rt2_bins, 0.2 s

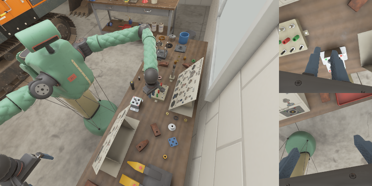R 507 -579 359, 0 0 -100, 0 -100 0, 110. L 784 66 222, 1 0 -100, -44 -90 0, 22. Base. Camera 968 -386 984, -30 48 -83, 90 42 -8

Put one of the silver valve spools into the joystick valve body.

0 128 128 128 128 128 128 0 119 155 106 129 129 110 205 128 128 128
